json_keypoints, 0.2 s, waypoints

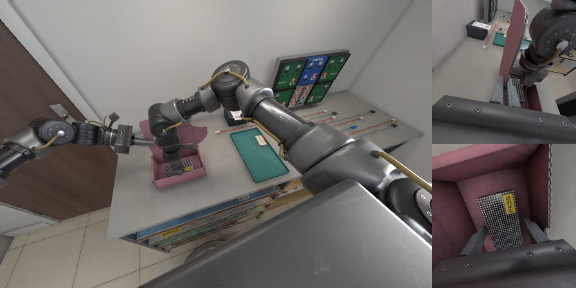R 513 -11 32, 0 0 -100, -100 7 0, 76. L 590 63 160, -11 -88 -47, -99 12 0, 6. Base. Camera 122 -30 606, 60 -25 -76, -39 -92 0
{"right": {"points": [513.1, -11.5, 152.4, 561.3, -14.9, 32.5, 465.3, -7.8, 32.3]}, "left": {"points": [603.2, 167.7, 216.0, 577.3, 64.2, 159.6, 602.9, 61.0, 159.7]}, "base": [0.0, 0.0, 0.000]}

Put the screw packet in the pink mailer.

{"right": {"points": [512.1, -14.1, 203.2, 560.3, -17.5, 83.3, 464.3, -10.5, 83.1]}, "left": {"points": [603.1, 167.5, 215.9, 579.8, 63.7, 159.6, 600.0, 61.1, 159.6]}, "base": [-0.1, 0.0, 0.000]}
